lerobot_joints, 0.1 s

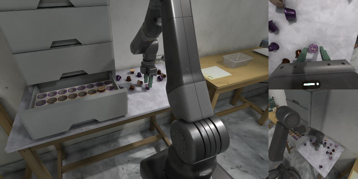R joints 8 41 87 0 52 -93, 543 -135 42, 0 0 -100, -99 10 0, 45. Torso joints 324. Base. Camera -117 287 536, 74 -37 -57, -45 -89 -1
{"j1.pos": 8.2, "j2.pos": 41.3, "j3.pos": 87.3, "j4.pos": 0.2, "j5.pos": 51.5, "j6.pos": -92.5, "grip.pos": 41, "t1.pos": 324.4, "forward.pos": 0.0, "left.pos": 0.0, "turn_left.pos": 0.0}

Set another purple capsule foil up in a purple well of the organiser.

{"j1.pos": 8.2, "j2.pos": 42.1, "j3.pos": 87.4, "j4.pos": 0.2, "j5.pos": 50.5, "j6.pos": -92.6, "grip.pos": 41, "t1.pos": 324.4, "forward.pos": 0.0, "left.pos": 0.2, "turn_left.pos": 0.0}
